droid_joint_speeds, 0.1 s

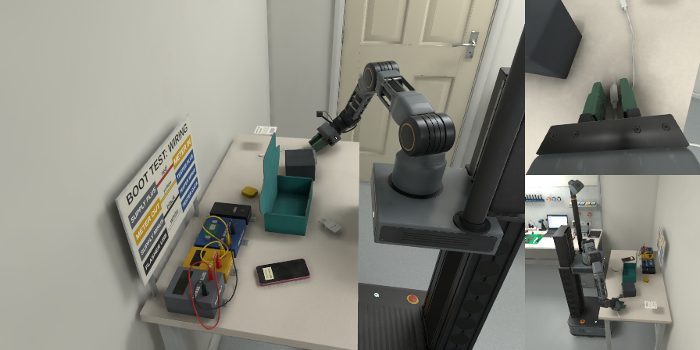R joints 69 73 72 64 67 39, 393 -420 850, 74 40 -55, 48 -88 -1, 25. Torso joints 583. Base. Camera 306 1020 1682, 18 -81 -56, -98 -19 -4

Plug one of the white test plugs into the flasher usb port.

[0.00, 0.01, -0.01, 0.00, 0.00, 0.00, 0.73, 0.000, 0.000, 0.000, 0.00]
